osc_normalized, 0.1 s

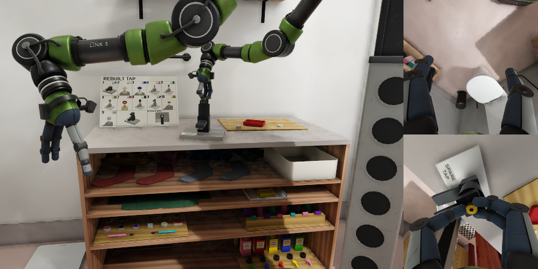R 631 -195 170, 1 0 -100, 21 -98 0, 8, tips 0 -15 128, 12 11 130, -12 10 130. L 442 593 129, 0 0 -100, -100 0 0, 126, tips 0 75 145, 12 -74 147, -12 -74 147. Base. Camera -142 906 344, 56 -79 -24, -81 -58 1

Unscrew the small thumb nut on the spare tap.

[0.000, 0.000, 0.000, 0.005, 0.001, -0.105, 0.91, 0.000, 0.000, 0.000, 0.000, 0.000, 0.000, 0.000, 0.000, 0.000, 0.000, 0.000, 0.000, 0.000, 0.000, 0.000, -1.00, 0.000, 0.000, 0.000, 0.000, 0.000, 0.000, 0.000, 0.000, 0.000, 0.000, 0.000, 0.000]
